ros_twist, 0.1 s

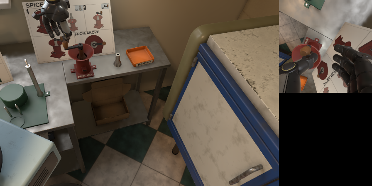R 718 289 201, 0 0 -100, 40 92 0, 42, tips 0 -34 176, 30 32 178, 0 32 178, -30 32 178. Base. Camera 63 -284 879, 59 14 -80, 37 -92 11

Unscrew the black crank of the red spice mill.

twist: {linear: {x: -0.083, y: -0.199, z: -0.005}, angular: {x: 0.00, y: 0.00, z: 0.00}}
gripper: {position: 0.041}
thumb: {thumb_x: 0.000, thumb_y: 0.000, thumb_z: 0.000}
index: {index_x: 0.000, index_y: 0.000, index_z: 0.000}
middle: {middle_x: 0.000, middle_y: 0.000, middle_z: 0.000}
ring: {ring_x: 0.000, ring_y: 0.000, ring_z: 0.000}
cmd_vel: {linear: {x: 0.000, y: 0.000}, angular: {z: 0.00}}
